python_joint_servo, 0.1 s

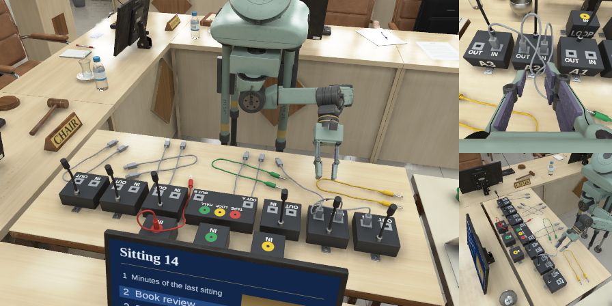R joints -95 95 63 110 96 66 -25, 739 295 115, 78 6 -62, 8 -100 1, 32. Torso joints 432. Base. Camera 1645 162 827, -79 -14 -60, -19 98 1
arm.servo_j([-1.653, 1.650, 1.098, 1.924, 1.673, 1.148, -0.436])
arm.gripper.move(0.032)
torso.move(0.432)
base.move(0.000, 0.000, 0.000)

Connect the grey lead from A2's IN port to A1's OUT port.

arm.servo_j([-1.634, 1.759, 1.075, 1.909, 1.544, 1.308, -0.499])
